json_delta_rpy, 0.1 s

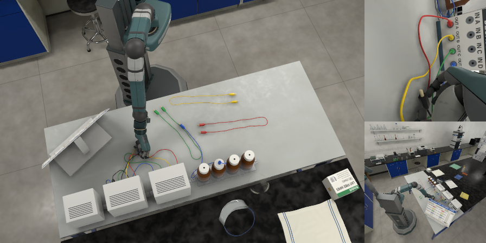R 240 -641 0, -34 -48 -81, 82 -58 0, 13, tips 17 27 106, 18 67 107, 6 44 74. Base. Camera 740 -1187 1943, -16 38 -91, 94 33 -3

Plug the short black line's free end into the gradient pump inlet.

{"arm": {"position": {"x": -0.3, "y": 0.3, "z": -1.0}, "rotation": {"roll": -0.1, "pitch": -0.2, "yaw": 0.2}}}
